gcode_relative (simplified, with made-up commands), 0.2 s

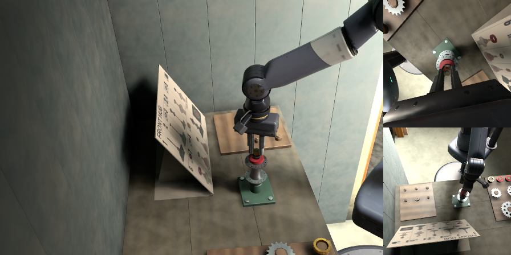R 429 232 972, 0 -1 -100, 92 40 0, 17. Camera -61 926 1727, 58 -54 -62, -73 -68 -9

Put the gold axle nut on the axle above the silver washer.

G91 G1 X0.0 Y0.0 Z0.0 A0.0 B-0.4 C-22.7 S13.3
